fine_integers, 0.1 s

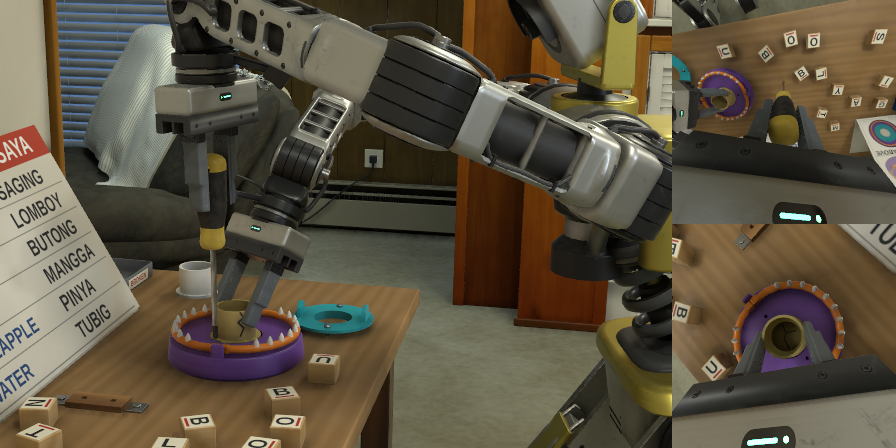R 477 -21 62, 37 36 -85, 70 -71 0, 50. L 483 183 260, -3 2 -100, 56 83 0, 31. Base. Camera 366 1322 522, -1 -97 -25, -100 1 1
47660,-2136,6150,-26316,-10759,-7410,5031,48288,18263,25957,-9168,-29667,-107,3142,0,0,0

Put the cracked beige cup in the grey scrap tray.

47902,-2831,9114,-26450,-10535,-7423,4030,48265,18267,26002,-9168,-29671,-109,2173,-2,1,2
